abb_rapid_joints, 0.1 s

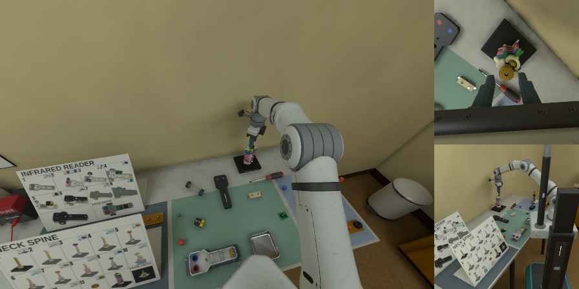R joints -51 52 62 -1 65 122, 493 541 208, 1 0 -100, 94 34 1, 38. Torso joints 559. Base. Head 50 46. Camera -25 212 796, 45 53 -72, 77 -64 0
MoveAbsJ [-51.5,52.3,62.0,-0.6,65.5,121.9], vmax, fine, tool0;
g_MoveTo 37.5;
Set_torso [559.2];
Set_base [0.0,0.0,0.0];
Set_head [50.0,46.1];

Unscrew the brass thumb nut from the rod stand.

MoveAbsJ [-51.4,53.3,63.6,-0.6,62.9,126.0], vmax, fine, tool0;
g_MoveTo 35.8;
Set_base [0.3,0.0,0.0];
